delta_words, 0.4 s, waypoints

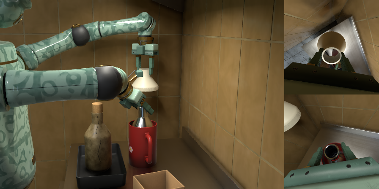R 12 314 1171, 56 67 49, 66 0 -76, 60. L 13 189 1361, 0 100 0, 84 0 -55, 53. Base. Camera 534, 0 21 98, 100 -1 0

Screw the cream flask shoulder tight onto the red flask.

R left 31 up 39 near 40 ccw 1 close 10 L up 1 close 10 B500500500
